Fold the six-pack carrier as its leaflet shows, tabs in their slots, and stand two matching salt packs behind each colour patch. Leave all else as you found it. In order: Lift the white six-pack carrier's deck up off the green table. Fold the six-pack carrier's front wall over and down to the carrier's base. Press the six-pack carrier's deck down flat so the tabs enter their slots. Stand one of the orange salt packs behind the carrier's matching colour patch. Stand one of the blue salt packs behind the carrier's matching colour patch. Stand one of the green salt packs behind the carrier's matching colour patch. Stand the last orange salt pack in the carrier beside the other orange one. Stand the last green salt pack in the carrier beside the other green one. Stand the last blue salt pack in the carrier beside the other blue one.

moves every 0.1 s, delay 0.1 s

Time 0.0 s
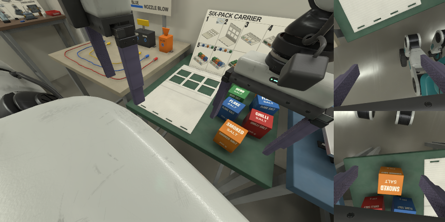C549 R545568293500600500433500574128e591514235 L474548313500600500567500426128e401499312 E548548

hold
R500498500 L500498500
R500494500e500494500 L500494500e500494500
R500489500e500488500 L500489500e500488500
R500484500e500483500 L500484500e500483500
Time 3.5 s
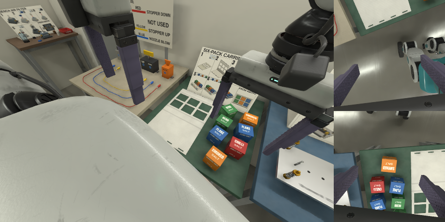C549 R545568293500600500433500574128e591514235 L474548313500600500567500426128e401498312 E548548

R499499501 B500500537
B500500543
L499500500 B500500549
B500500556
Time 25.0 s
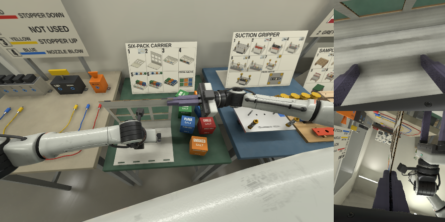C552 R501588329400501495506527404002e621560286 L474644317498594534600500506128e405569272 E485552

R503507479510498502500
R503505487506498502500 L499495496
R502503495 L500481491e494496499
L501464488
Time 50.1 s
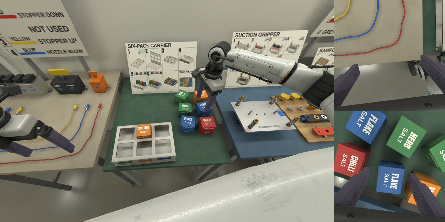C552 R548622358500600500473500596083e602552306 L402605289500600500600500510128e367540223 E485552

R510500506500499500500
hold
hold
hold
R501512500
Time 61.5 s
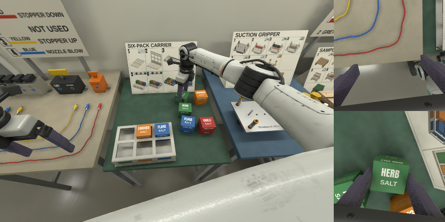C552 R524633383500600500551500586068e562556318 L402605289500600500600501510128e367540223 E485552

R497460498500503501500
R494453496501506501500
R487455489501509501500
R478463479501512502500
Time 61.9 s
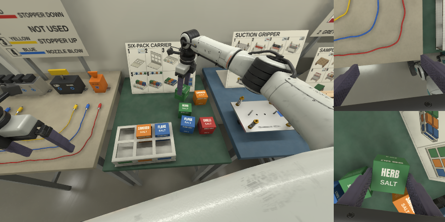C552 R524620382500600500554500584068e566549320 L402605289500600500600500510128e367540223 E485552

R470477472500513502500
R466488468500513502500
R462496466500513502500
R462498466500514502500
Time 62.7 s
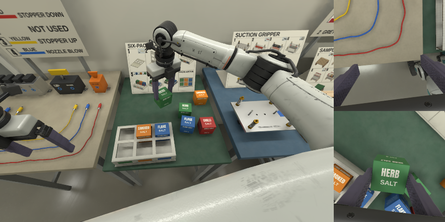C552 R494606356495600505583502556068e565550320 L402605289500600500600501510128e367540223 E485552

R463499466499513503500
R463499466500513503500
R463500466500513503500
R463500466500513503500
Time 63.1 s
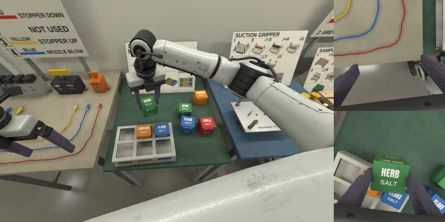C552 R478607341492599506592505538068e555554319 L402606289499600500600501510128e367540223 E485552

R463501466500513503500
R465504467500513503500
R469512471500511503500
R476519478500509502500
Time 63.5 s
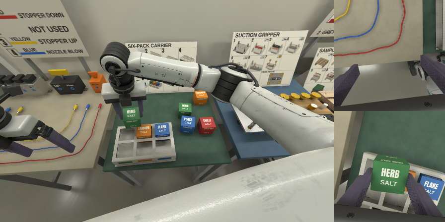C552 R462608326490599509598509518068e542557316 L402606289499600500600501510128e367540223 E485552

R486521487500505501500
R493518494
R498510498
hold
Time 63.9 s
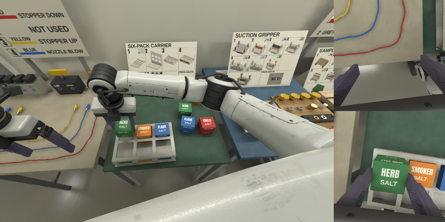C552 R455617319489599510599510510068e536561313 L402606289499600500600501510128e367540223 E485552

hold
hold
R500500499
R499501499
R499503499
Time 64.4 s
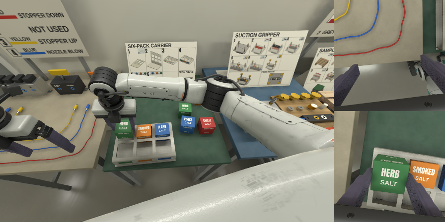C552 R454618319489599510599510510068e536562313 L402606289500600500600500510128e367540223 E485552

R500504500
R502505499
R503505498500501500500
R501505498499501499500
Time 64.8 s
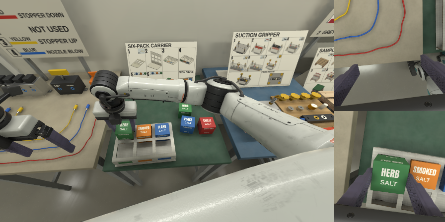C552 R455620319489599510599510510068e537563312 L402606289500600500600500510128e367540223 E485552

R499506500497500497500
R497509502495500494500
R496512503494500493500
R497516502496500494500
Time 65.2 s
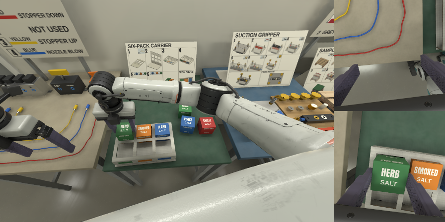C552 R454624319495600504599504509068e533563311 L402606289499600500600501510128e367540223 E485552

R498518502498500497500
R499516501499500499500
R500512500
R499506500
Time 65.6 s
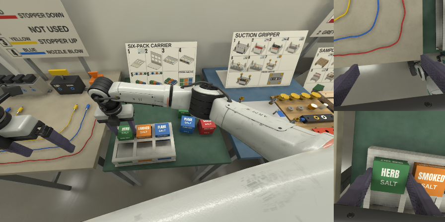C552 R453631320500600500600500509068e527564308 L402606289499600500600501510128e367540223 E485552

hold
hold
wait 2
R501499500500500500514
R500499500500500500507
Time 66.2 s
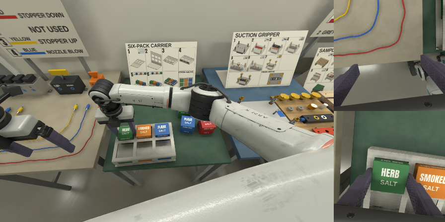C552 R453632320500600500600500509068e527565308 L402606289500600500600500510128e367540223 E485552

hold
hold
hold
hold
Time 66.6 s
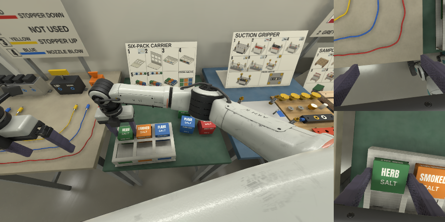C552 R453632320500600500600500509075e527564308 L402606289500600500600501510128e367540223 E485552

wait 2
R501487500
R503474502500500500514
R517475511
R533483521
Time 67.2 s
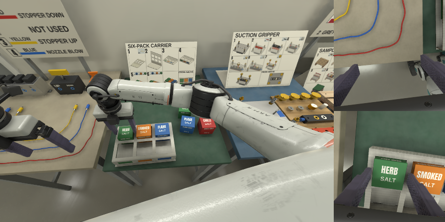C552 R454627320500600500600500509075e528562309 L402606289500600500600500510128e367540223 E485552

R542491527
R544497528
R544499528
R544500528
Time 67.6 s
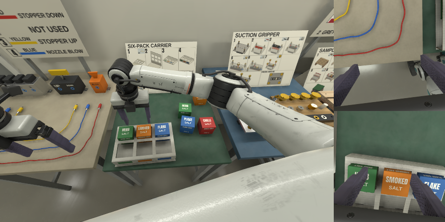C552 R470622331499600501600501509089e544561315 L402606289500600500600500510128e367540223 E485552

R544501528
R544501529e533501502
R544500528
R544500528
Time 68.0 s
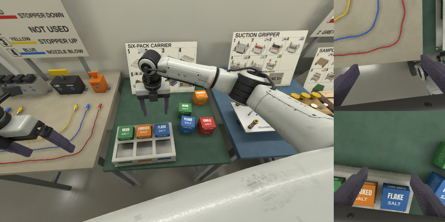C552 R490621343499600500600501509089e560560317 L402606289500600500600500510128e367540223 E485552

R544499528
R544500529
R544500529
R544500528
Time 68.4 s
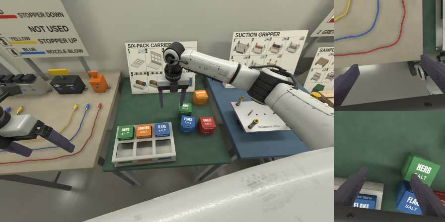C552 R509621356500600500600500509089e574558317 L402605289500600500600500510128e367540223 E485552

R544500528
R544500529
R544500529
R543500528
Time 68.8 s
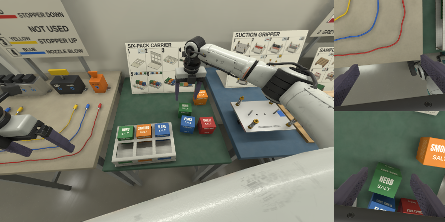C552 R529621368500600500600501509089e582556315 L402605289500600500600500510128e367540223 E485552

R540500526
R535500523
R527500518
R519500513
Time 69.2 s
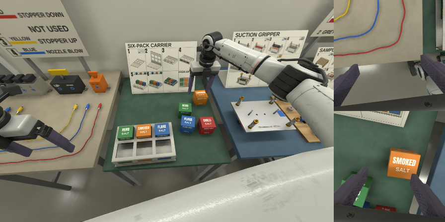C552 R547621380499600499600501509089e585553315 L402605289500600500600501510128e367540223 E485552

R510500507
hold
hold
hold
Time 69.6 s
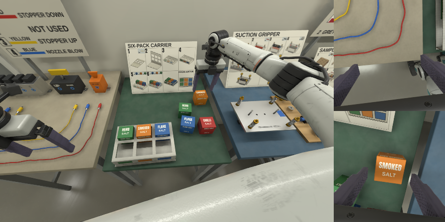C552 R552621383499600500600501509089e584552315 L402605289500600500600501510128e367540223 E485552

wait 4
R499500500
hold
hold
R500500500
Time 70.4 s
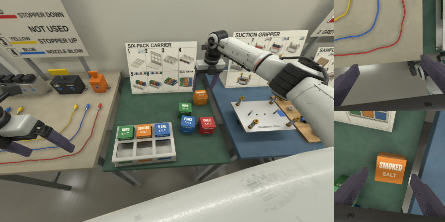C552 R552621383500600500600500509089e584553315 L402605289500600500600501510128e367540223 E485552

R500506500
R501517501
R501524501
R500524501
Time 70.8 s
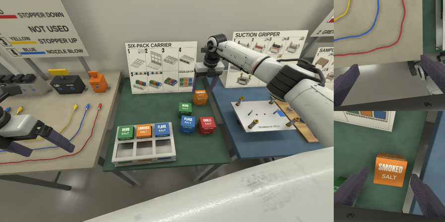C552 R552626383500600500600500509089e584554315 L402605289500600500600501510128e367540223 E485552

R500518500500500500460
R500509500500500500460
R500503501500500500460
hold
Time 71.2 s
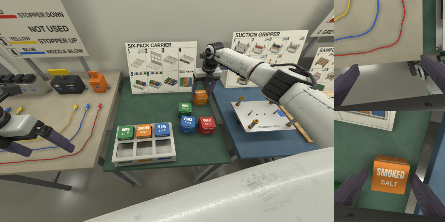C552 R552633383500600500600500509080e582557315 L402605289500600500600501510128e367540223 E485552

R500500500500500500460
R500500500500500500490
R500500500500500500490
R500500500500500500490
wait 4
R500487499
R498473498
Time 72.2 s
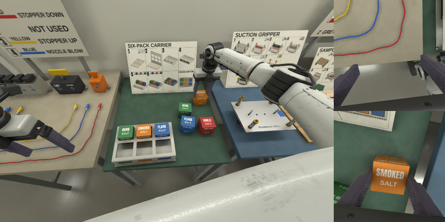C552 R552633384500600500600500509068e581557315 L402605289500600500600501510128e367540223 E485552

R493459494501500501500
R487454486501500501500
R478461476501500501500
R470474467501500502500
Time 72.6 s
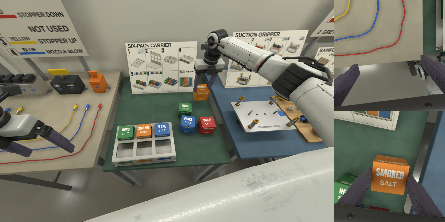C552 R549617380499600501600501509068e587552314 L402605289500600500600500510128e367540223 E485552

R466486462
R464494460500500502500
R463499459500500502500
R463500460500500502500
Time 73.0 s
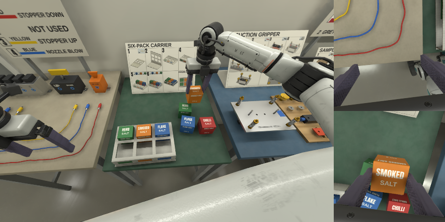C552 R535610365497600503600502509068e592552312 L402605289500600500600500510128e367540223 E485552

R462500460500500502500
R462500459501500502500
R463500459
R464499460500500502500
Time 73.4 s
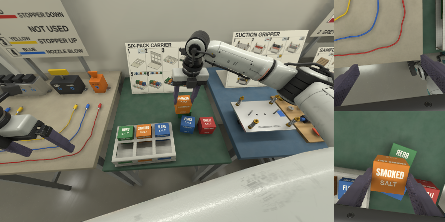C552 R518610347495600505599505509068e590555313 L402605289500600500600501510128e367540223 E485552

R463499460500500502500
R463500460501500502500
R463500460
R463499460501499502500
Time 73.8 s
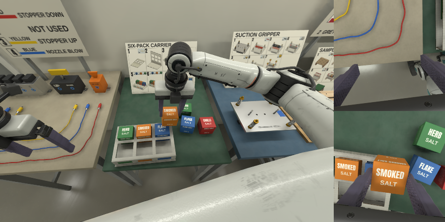C552 R502610329492599507599507509068e580558315 L402605289499600500600501510128e367540223 E485552

R464499460
R465501461501500502500
R467505464
R472509469500500502500
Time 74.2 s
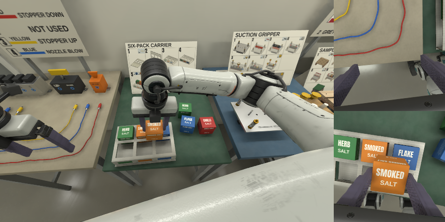C552 R486610312490599509599509509068e565561317 L402605289499600500600501510128e367540223 E485552

R481513479
R490515488
R495509496
R499503499
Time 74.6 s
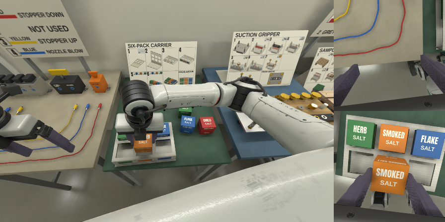C552 R477616302489599509599510509068e556565315 L402605289499600500600501510128e367540223 E485552

R500499500501500500500
hold
hold
R500501500
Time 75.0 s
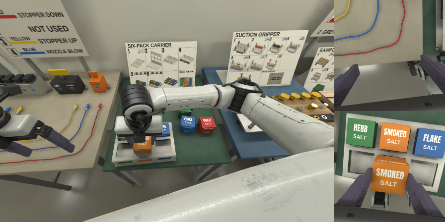C552 R477617302489599510599510509068e555566315 L402605289500600500600501510128e367540223 E485552

R500502500
R500503499
R501504499
R502505499
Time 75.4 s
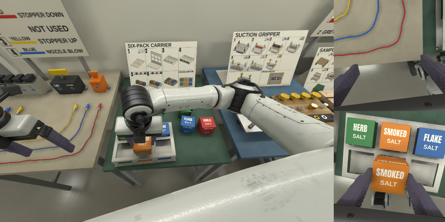C552 R477618302489599509599510510068e555566315 L402605289500600500600501510128e367540223 E485552

R503505498
R501505498499499499500
R499506500497499497500
R497509502495500494500
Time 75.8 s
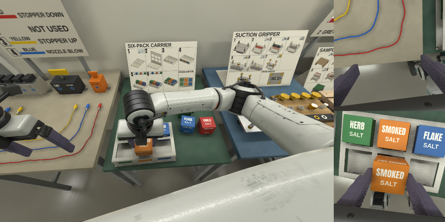C552 R477620301489599509599510510068e556567314 L402605289500600500600501510128e367540223 E485552

R496512503494500493500
R496516502496500494500
R498519502498500496500
R499517501499500499500
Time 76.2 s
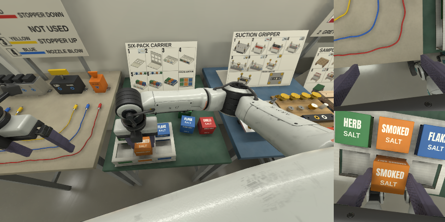C552 R476626302499600501600501510068e550568313 L402605289499600500600501510128e367540223 E485552

R500512500
R500505500
hold
hold
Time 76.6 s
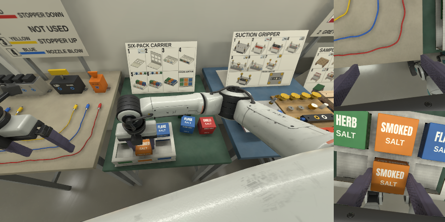C552 R476632302500600500600500510068e550570312 L402605289499600500600501510128e367540223 E485552

R500499500
hold
R500500500500500500514
R500500500500500500507
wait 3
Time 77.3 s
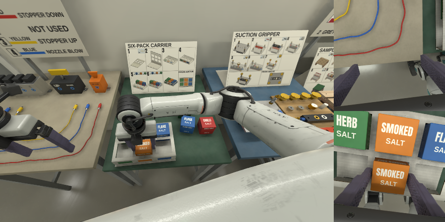C552 R476632303500600500600500510075e550570312 L402605289500600500600501510128e367540223 E485552

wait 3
R500486500
R502474503500500500514
R512475514500501500500
R524484526500502499500
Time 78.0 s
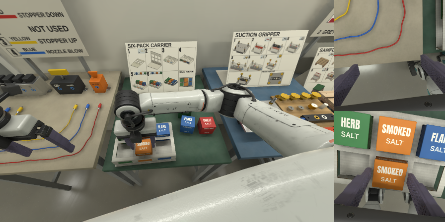C552 R476626303500600500600500510075e550568313 L402605289500600500600500510128e367540223 E485552

R530491532500503500500
R531496534499504500500
R532499535499504500500
R532500536500504500500
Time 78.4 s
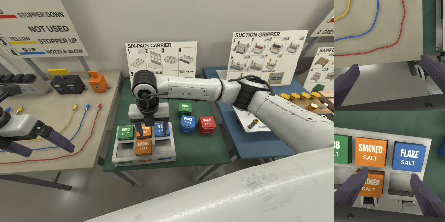C552 R488621316500600500600500505089e563564316 L402605289500600500600500510128e367540223 E485552

R532501535501503499500
R531500535500503499500
R531500535500504500500
R532500535501504500500
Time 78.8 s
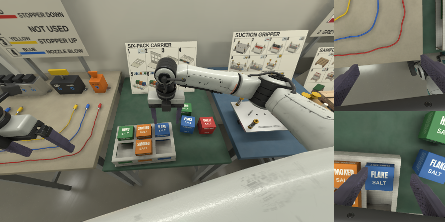C552 R502621332500600500600500500089e575561315 L402605289500600500600500510128e367540223 E485552

R532500535501504500500
R531500535500504500500
R529500532500503500500
R525500528501503499500
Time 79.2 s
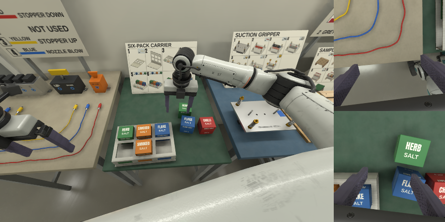C552 R516621347500600500600500494089e584559314 L402605289500600500600500510128e367540223 E485552

R519500522
R514500516500501500500
R508500508500501500500
hold
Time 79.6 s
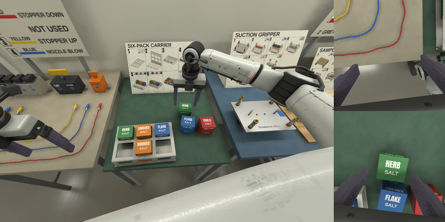C552 R525621357500600499600500491089e586557313 L402605289500600500600500510128e367540223 E485552

hold
hold
R500500500
R500506500
